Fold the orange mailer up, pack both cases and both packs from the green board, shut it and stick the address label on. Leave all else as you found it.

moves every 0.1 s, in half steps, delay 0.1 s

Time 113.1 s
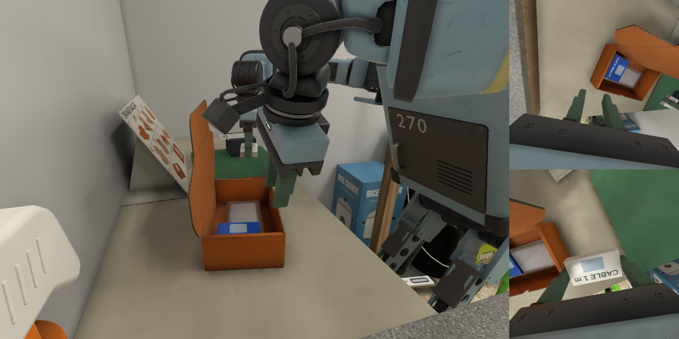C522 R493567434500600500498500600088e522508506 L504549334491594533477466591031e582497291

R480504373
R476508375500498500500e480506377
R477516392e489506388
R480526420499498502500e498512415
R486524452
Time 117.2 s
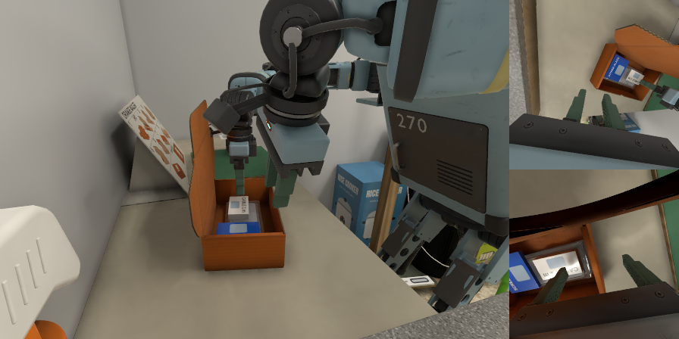C522 R487584414500600500494500600100e515516485 L504549335491594533477466591031e582497291

R500500500500500500494
R500500500500500500494
R500500500500500500494
R500500500500500500494
R500500500500500500494
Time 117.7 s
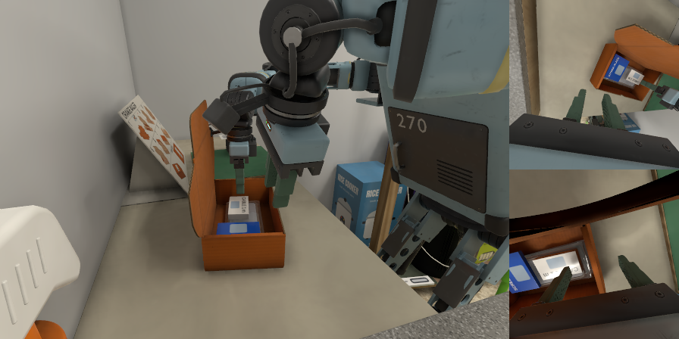C522 R487584414500600500494500600082e515516485 L504549335491594533477466591031e582497291

R500500500500500500494
R500500500500500500494
R500500500500500500494
R500500500500500500494
R500500500500500500494
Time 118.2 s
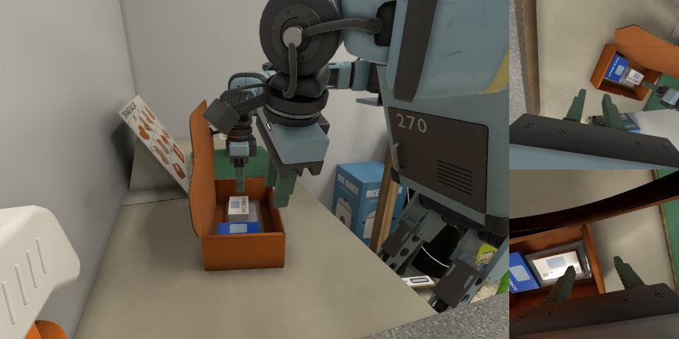C522 R487584414500600500494500600067e515516485 L504549335491594533477466591031e582497291

R500500500500500500494
R500500500500500500494
R500500500500500500494
R500500500500500500494
R500500500500500500494
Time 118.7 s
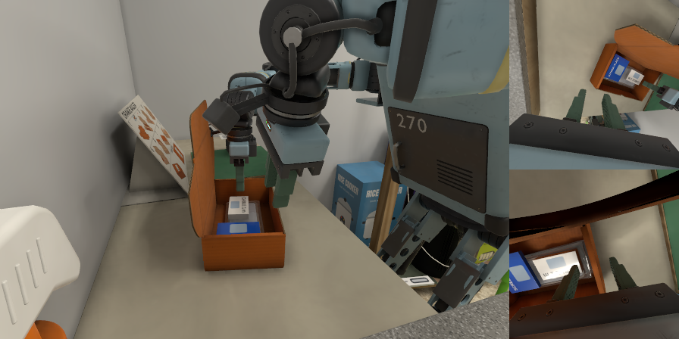C522 R487584414500600500494500600052e515516485 L504549335491594533477466591031e582497291

R500500500500500500494
R500500500500500500494
R500500500500500500494
R500500500500500500494
R500500500500500500494
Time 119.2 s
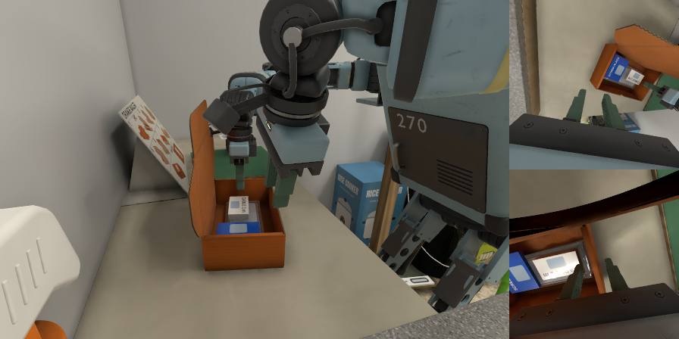C522 R487584414500600500494500600037e515516485 L504549335491594533477466591031e582497291

R500500500500500500494
R500500500500500500494
R500500500500500500494
R500500500500500500494
R500500500500500500494
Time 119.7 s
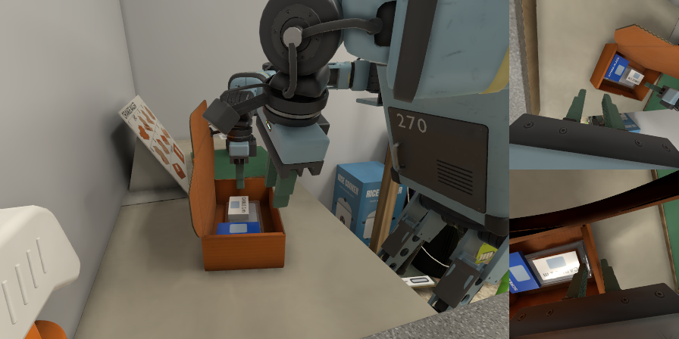C522 R487584414500600500494500600022e515516485 L504549335491594533477466591031e582497291

R500500500500500500494
R500500500500500500494
R500500500500500500494
R500500500500500500495
R500500500500500500497
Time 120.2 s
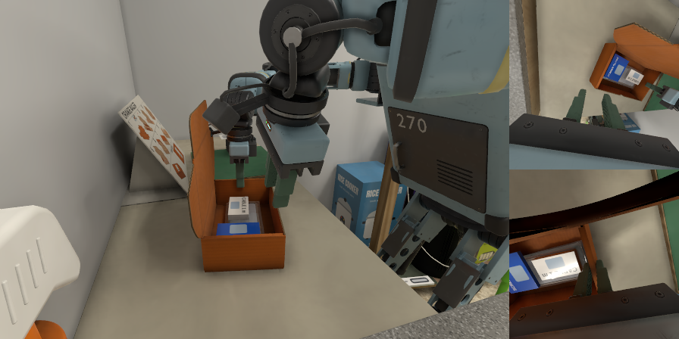C522 R487584414500600500494500600009e515516485 L504549335491594533477466591031e582497291

hold
R500500500500500500497
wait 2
R495500504501496498500
R488500511501492498500
R480500520500486500500
R472502529500480500500
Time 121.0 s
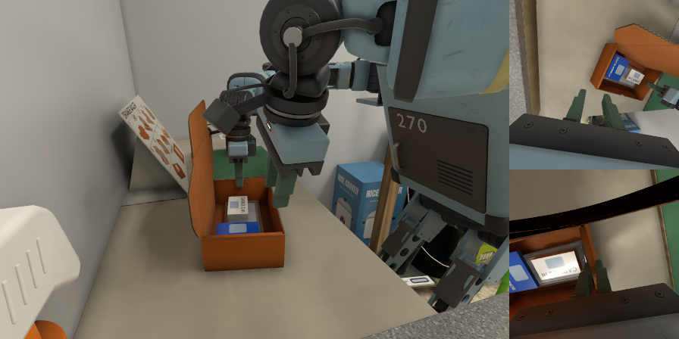C522 R486584415500600500491500600008e515516485 L504549335491594533477466591031e582497291

R468500531500478500500
R470500528500480500500
R475500520500484500500
R484500514500490500500
R493500507
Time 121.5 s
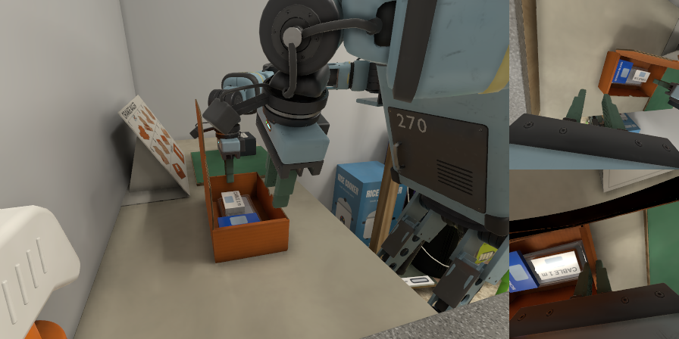C522 R478584422500600500473500596008e516517488 L504549335491594533477466591031e582497291

hold
R500500500500500500500
hold
R500500500500500500519
hold
hold
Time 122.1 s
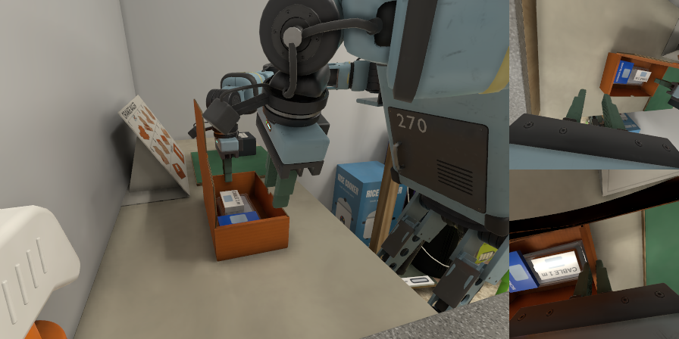C522 R477584423500600500471500596015e516517489 L504549335491594533477466591031e582497291

hold
R500494500
R500464500
R502432497e498462499
R514420485e499456497
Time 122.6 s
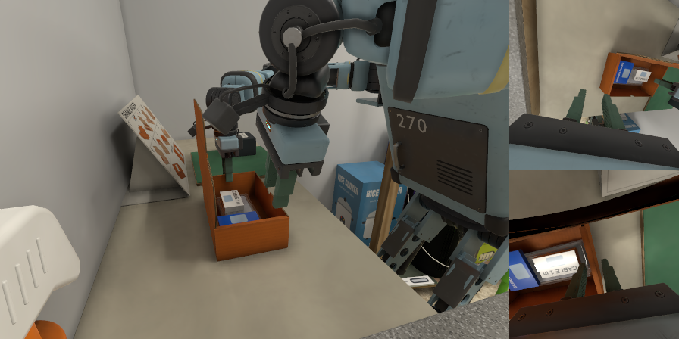C522 R477581423500600500471500596027e516516489 L504549335491594533477466591031e582497291

R524430478e500464493
R518458483
R506486494
hold
hold
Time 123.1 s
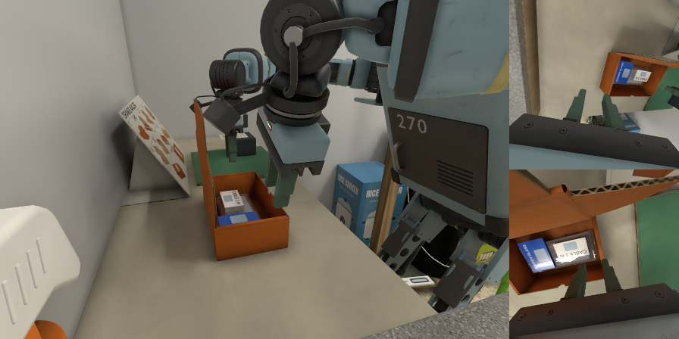C522 R481566419500600500471500596027e516508488 L504549335491594533477466591031e582497291

R500456481497500508472
R502412463495500516500
R504392457493500522500
R504396457495502523500e508444484
R501394458496502521500e510442478
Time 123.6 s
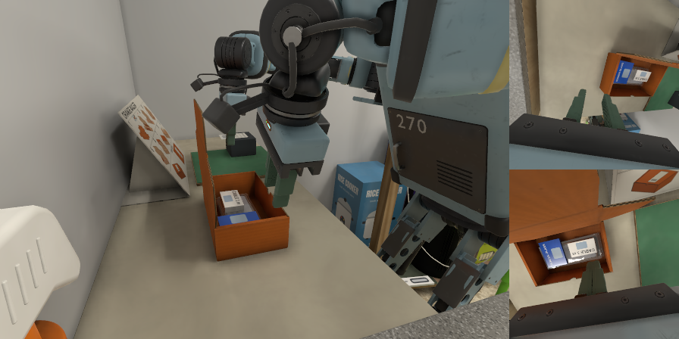C522 R481552413490599497472500596000e516502486 L504549335491594533477466591031e582497291

R499396457494500520500e510444473
R491400456494500520500e512450470
R479404455494500520500e512454460
R452436460497502512500e508472448
R427464465497500508500
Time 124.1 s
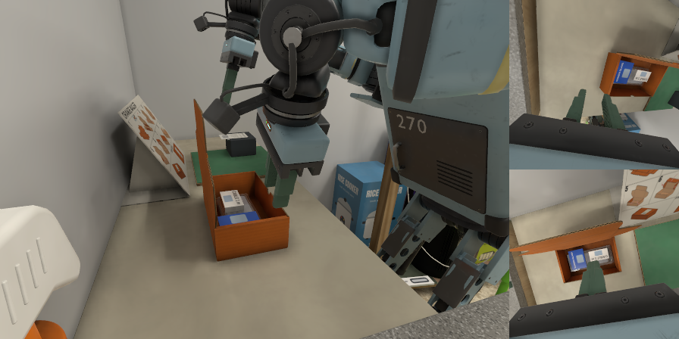C522 R479524401470595492472500596000e519487478 L504549335491594533477466591031e582498291

R425490475498500503500
R442502484
R469502492
hold
R499500502
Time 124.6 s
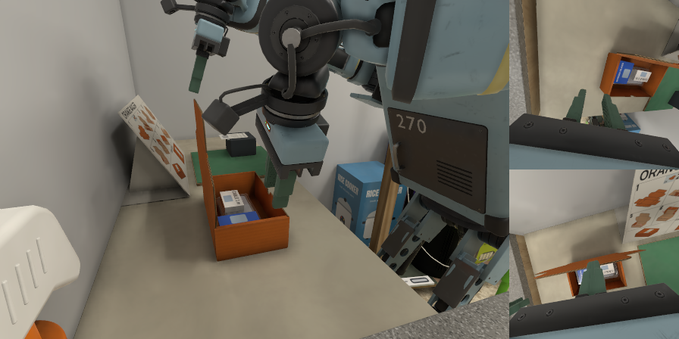C522 R464519395468594491473500596000e520487465 L504549335491594533477466591031e582497291

hold
R498504499
R501518498
R503532499
R506528502
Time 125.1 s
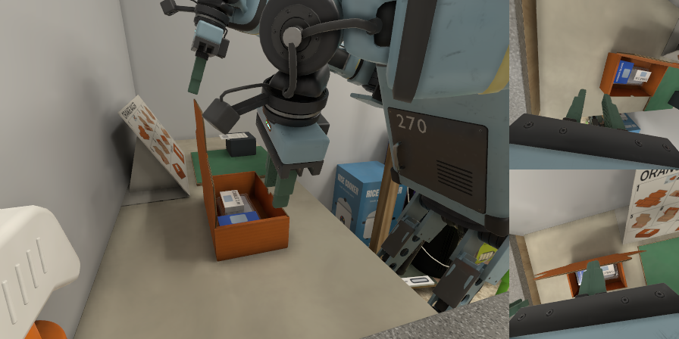C522 R464521395467594490473500596000e519488465 L504549335491594533477466591031e582497291

R511518502
R516512505
R518514505
R524518506
R531522508e500502526
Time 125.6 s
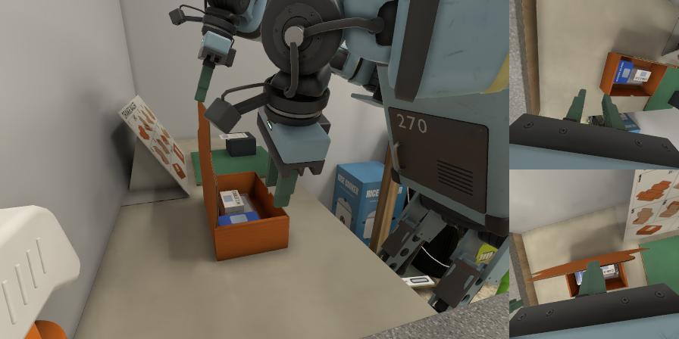C522 R467524396466594490473500596000e518489469 L504549335491594533477466591031e582497291

R538532511e499502528
R543542511
R545556512502500497500
R541566510
R529570507
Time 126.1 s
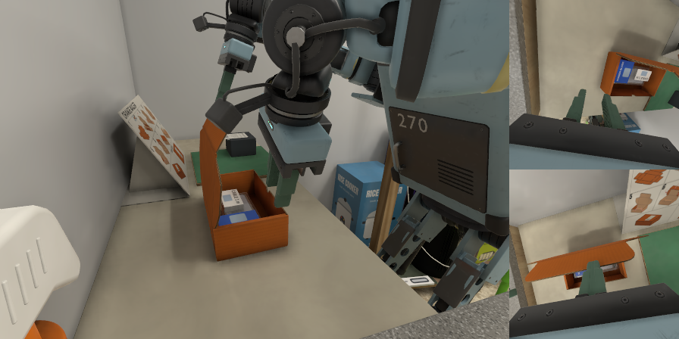C522 R479529399466594490473500596000e519489478 L505549335491594533477466591031e582497291

R518566505
R508564503
R498562499e494522501
R486556496
R478550493
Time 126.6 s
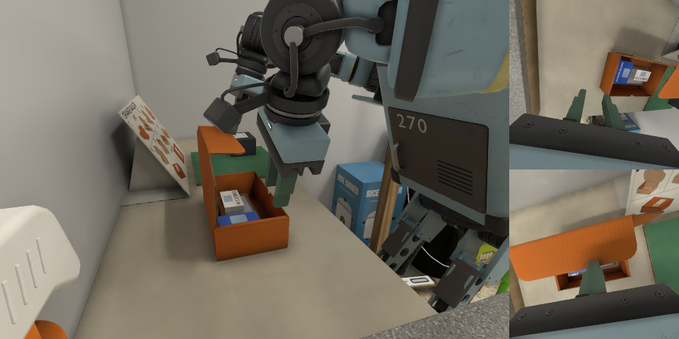C522 R483545400467594491473500596000e517496481 L504549335491594533477466591031e582497291

R471544493
R468540491
R477526495
R494508498
R516482505
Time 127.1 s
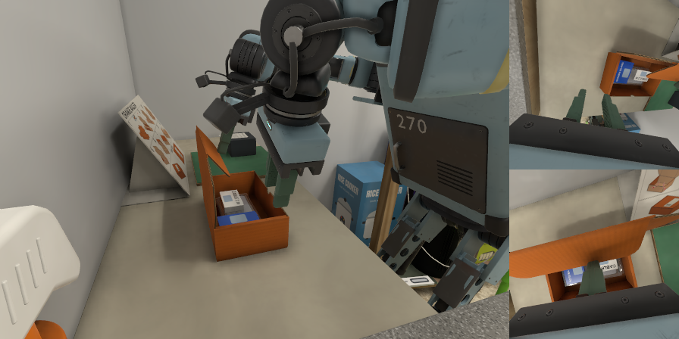C522 R477555399468594491473500596000e515502478 L504549335491594533477466591031e582497291

R534458510
R532438509e509464515
R522428507e510458507
R504428500
R493434500
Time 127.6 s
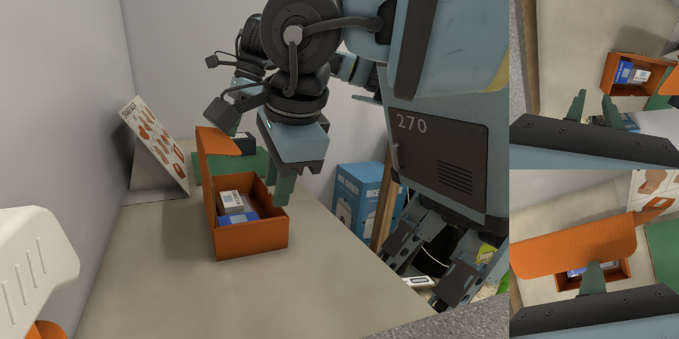C522 R483543400467594491473500596000e517495481 L504549335491594533477466591031e582497291

R488444511
R490462522
R495480518
R497494508
hold
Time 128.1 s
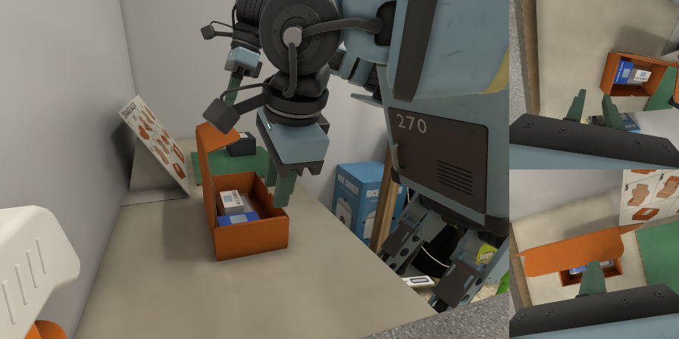C522 R481530404467594491473500596000e519490482 L504549335491594533477466591031e582497291

hold
hold
hold
R479500522497466501540 L485496505500526512514
R457500544495432504540e504524567 L468490508498552522500
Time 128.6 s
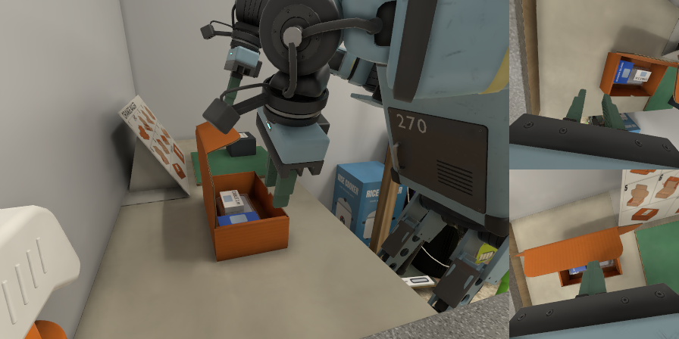C522 R481530404468594490470500595000e519490482 L504549335491594533479466592031e582497291

R447502556492422505537 L461490513495560526500
R452500552492424505500 L462490514497560527500
R457498548493424503500 L466490509497558527500e477506521
R458498547495424504500 L467492507498558525500e478506524
R456498550495424504500e495534504 L466490509498558525500e478506526
